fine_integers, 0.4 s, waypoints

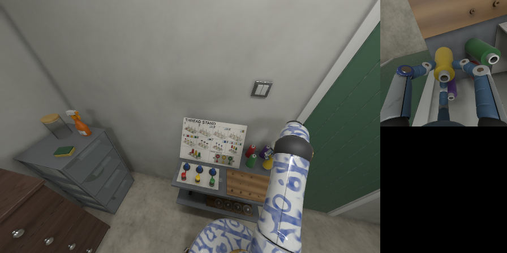R 634 -172 121, 0 0 -100, 64 77 0, 37, tips 0 -26 146, 24 14 146, -23 13 146. Base. Camera 22 176 785, 73 23 -65, 30 -95 0
63359,-17189,12069,-10692,-29499,-6,3668,0,-2551,14635,2380,1385,14645,-2250,1299,14614,0,0,0

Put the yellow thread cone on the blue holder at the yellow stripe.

59304,-13665,18900,-10694,-29484,-7,2127,0,-1451,14235,974,489,14043,-945,597,14011,-3,-2,0
